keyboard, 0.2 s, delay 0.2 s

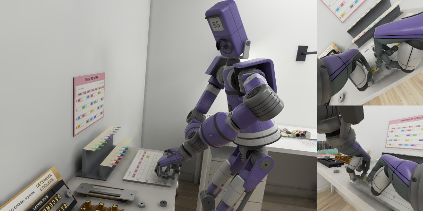R 77 482 935, -31 72 -62, -86 -49 -13, 0, tips 21 44 80, 18 45 124, 6 43 74, -10 40 66. L 66 502 892, -6 100 -3, 99 6 -13, 0, tips 17 -35 106, 19 -56 107, 6 -44 69, -10 -41 61. Base. Camera 519, 2 21 98, 100 -8 0

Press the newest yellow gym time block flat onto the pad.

R> d1 f8 s2 L> f4 s1 e1
